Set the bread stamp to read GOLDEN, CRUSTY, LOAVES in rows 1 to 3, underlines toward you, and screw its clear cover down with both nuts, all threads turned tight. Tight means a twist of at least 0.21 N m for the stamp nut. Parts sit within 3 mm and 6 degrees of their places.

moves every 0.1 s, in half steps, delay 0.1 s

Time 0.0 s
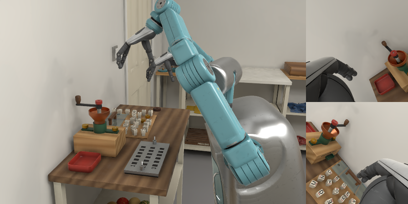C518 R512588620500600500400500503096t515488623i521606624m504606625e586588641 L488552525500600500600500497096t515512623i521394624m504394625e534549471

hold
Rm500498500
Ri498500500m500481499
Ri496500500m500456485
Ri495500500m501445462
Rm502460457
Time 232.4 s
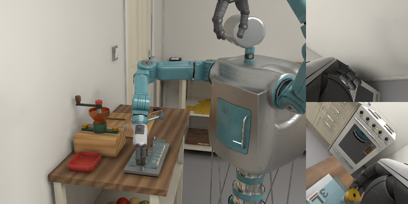C518 R492642513500600501473501404018t514531624i523564625m506562625e495576607 L551517445500600500588500547045t515483624i521423625m504423625e613527445

R502500502498586500500
R502500500498596500500
R502500500500606500500e508516431
R502500498500614500500
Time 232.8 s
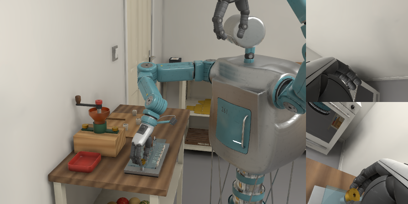C518 R492642514500600500424500435018t514531624i523565625m506562625e496579598 L551517446500600500588500547045t515483624i521423625m504423625e613527445

R502500498500616502500
R502500498500616502500t506527489m500487494e532522399
R502500498502614502500
R502500498502614500500e544496405
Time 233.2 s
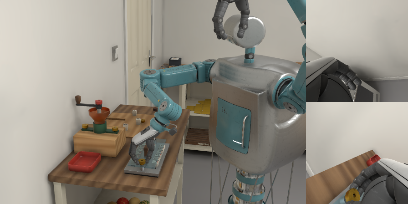C518 R493642513500600500402500522018t515530624i523564625m506562625e502584579 L551517446500600500588500547045t515483624i521423625m504423625e613527445

R500500498500614500500e547484411
R500500498500614502500
R498500498500614502500e556508423
R498500498502598500500e554496434
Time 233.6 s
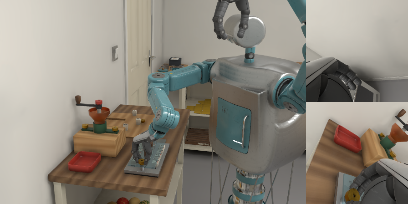C518 R493642513500600500441500581018t515530624i523564625m506562625e513583562 L551517446500600500588500547045t515483624i521423625m504423625e613527445

R498500498500576500500e546490447
R498500500500562500500
R498500500500556500500
R498500500500540500500
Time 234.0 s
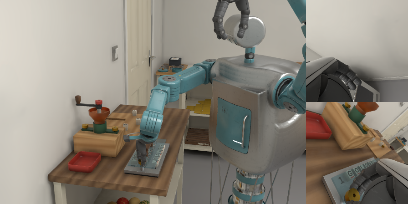C518 R493642513500600500492500600018t515530624i523564625m506562625e523583551 L551517446500600500588500547045t515483624i521423625m504423625e613527445

R498500500500520502500t504522492i499488496m499490496
Rt501509498i500495499m500496499
R498500500500502500500t500499500i500501500m500501500
Rt500499500
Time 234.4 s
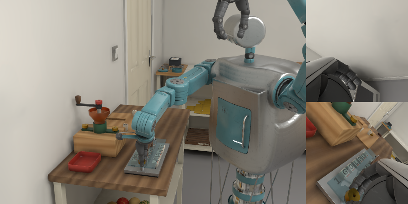C518 R493642513500600500506500600019t515529624i524565625m506562625e527583549 L551517445500600500588500547045t515483624i521423625m504423625e613527445

Rt501499500i499502500m500502500
Rt501498500i499502500m500502500
Rt501495500i500505500m500506500
Rt500493500i500506500m500508500
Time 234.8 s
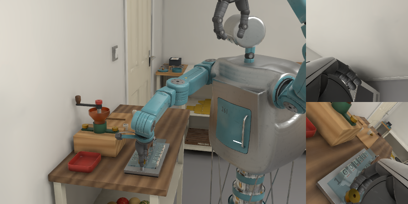C518 R493642513500600500506500600029t515525624i523569625m506568625e527584548 L551517445500600500588500547045t515483624i521423625m504423625e613527445

Rt500495500i501503500m500506500
Rt500498500
R500498498500490500500
R500500500500472500500e461484530
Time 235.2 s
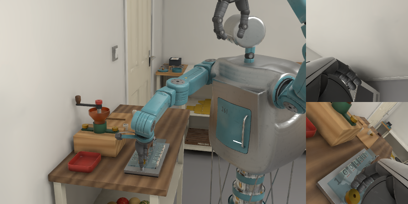C518 R493642513500600500500500600036t515521624i524571625m506572625e526583549 L551517445500600500588500547045t515483624i521423625m504423625e613527445

R500502502500460500500
R503502504500454498500
R502500500500452498500
R500498500500436500500e460496543
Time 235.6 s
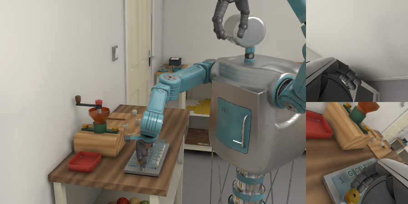C518 R493642513500600500466500594036t515521624i524571625m506572625e517580557 L551517445500600500588500547045t515483624i521423625m504423625e613527445

R500500500500412500500e451504559
R500500500498394500500
R500500500498388500500e450468572
R502500502500386500500
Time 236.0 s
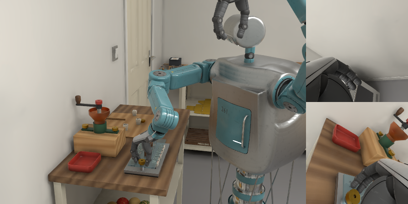C518 R492642513500600499415500553036t515521624i524571625m506572625e506577570 L551517446500600500588500547045t515483624i521423625m504423625e613527445

R502500502500386500500
R502500502500388500500
R502500502500388500500
R502500502500388498500
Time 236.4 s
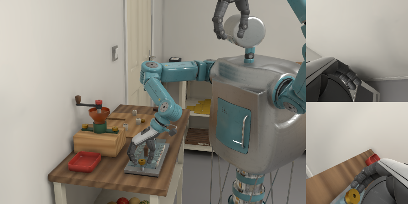C518 R493642513500600500407500464036t515521624i524571625m506572625e498572588 L551517445500600500588500547045t515483624i521423625m504423625e613527445

R500500500500386498500e482484592
R500500500500394500500
R500500500500406500500
R498500500500416498500
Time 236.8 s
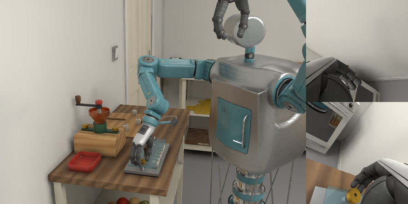C518 R493642514500600501455501411036t515521624i524571625m506572625e496570603 L551517446500600500588500547045t515483624i521423625m504423625e613527445

R498500500500424498500e500480512
R498498498498434500500
R497498496498438502500
R497498496498436500500e497560505
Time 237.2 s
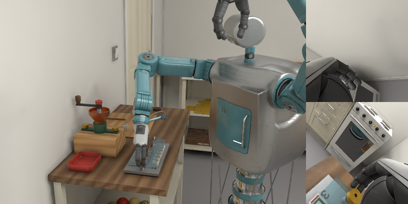C518 R493642513500600500496500400036t515521624i524571625m506572625e496569605 L551517445500600500588500547045t515483624i521423625m504423625e613527445

R500500498500428500500e500590498
R498502500500422500500e506594480
R500502500500412500500e514576450
R500502500500398502500
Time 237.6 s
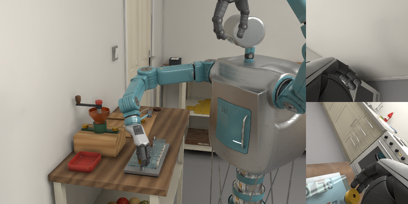C518 R492642513500600500558500418036t515521624i524571625m506572625e497586600 L551517446500600500588500547045t515483624i521423625m504423625e613527445

R502500500498392502500t500505500i500495500m500495500
R502500498500396502500
R500500498500408502500t500505500i500494500m500495500
R500498500500436502500t500504500i500494500m500495500
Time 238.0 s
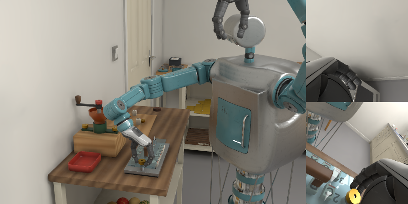C518 R493642513501600499595499469026t515526624i524566626m506567625e504588577 L551517445500600500588500547045t515483624i521423625m504423625e613527445

R500498500500468502500t500499500i500494500m500495500
Ri500494500m500495500
R498500500503508504500i500499500m500495500
R496500501503542504500m500497500e468500562
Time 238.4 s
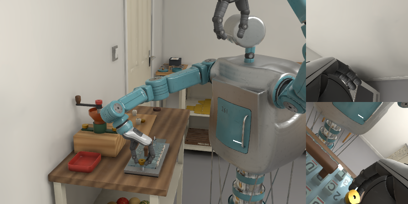C518 R493642513500600500597500477023t515524624i525562626m506562626e507587572 L551517445500600500588500547045t515483624i521423625m504423625e613527445

R496500501502576502500t501512498i498493498m500496498
R497500505500598500500t502523494i498487496m500490495
R496500503500608500500t503530489i497483493m499485492e467502627
R498498502498606500500i497484494
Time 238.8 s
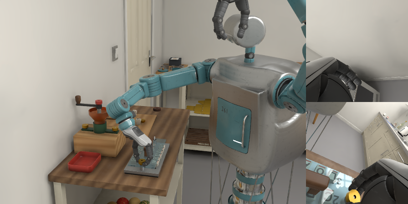C518 R493642513500600501567501426018t515529624i525561626m507563626e498588594 L551517445500600500588500547045t515483624i521423625m504423625e613527445

R498498502498596500500t503526490e485474583
R498498502498588498500
R498500502500584498500
R499500504500580500500
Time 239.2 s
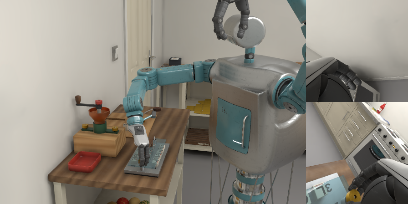C518 R493642513500600501508501400018t515529624i524561626m506563626e496582607 L551517445500600500588500547045t515483624i521423625m504423625e613527445

R501500504500578500500e500492510
R501500504500582500500
R501500504500588500500
R501500504500596500500
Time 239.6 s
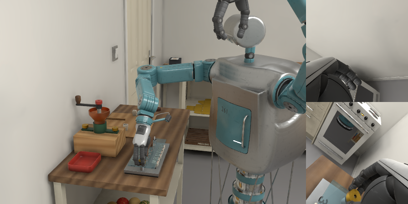C518 R493642513501600500444501417018t515530624i524561626m506564626e496582606 L551517445500600500588500547045t515483624i521423625m504423625e613527445

R501500504500606500500e506514442
R501500504500612500500
R501500504500614502500e520514408
R503500504500616502500
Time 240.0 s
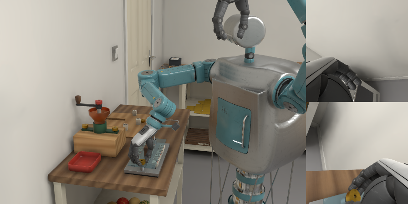C518 R492642513501600499402500482018t515529624i524561626m506563625e498586592 L551517445500600500588500547045t515483624i521423625m504423625e613527445

R503500504502616500500e535514401
R505500503502616500500e537486402
R505502503504614499500e541462404
R504500501502614500500e547468411
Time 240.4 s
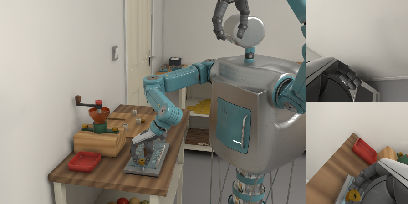C518 R492642513501600499415501552018t516529624i524561626m506563625e506584572 L550517445500600500588500547045t515483624i521423625m504423625e613527445

R502500502502616500500
R504500501500606500500e552500428
R504500501500588502500e549492441
R504500499500574502500e550492447
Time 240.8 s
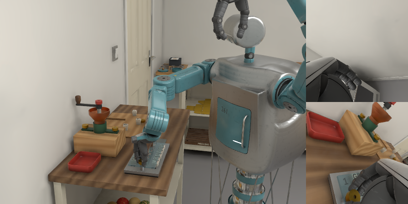C518 R492642513500600500479500598018t516529624i524561626m506562625e517582557 L551517445500600500588500547045t515483624i521423625m504423625e613527445

R504500499502564500500
R504500499500542500500
R504500499500520500500t501520494i498488496m500489496
Rt500507499i499496499m500496499
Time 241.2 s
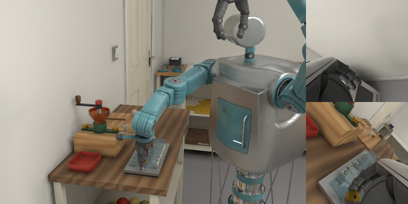C518 R493642513501600500505500600019t516528624i525560626m506562625e526583549 L551517445500600500588500547045t515483624i521423625m504423625e613527445

R504500497500502500500t500499500i500501500m500501500
Ri500502500
Rt500499500i500502500m500502500
Rt500498500i499502500m500502500
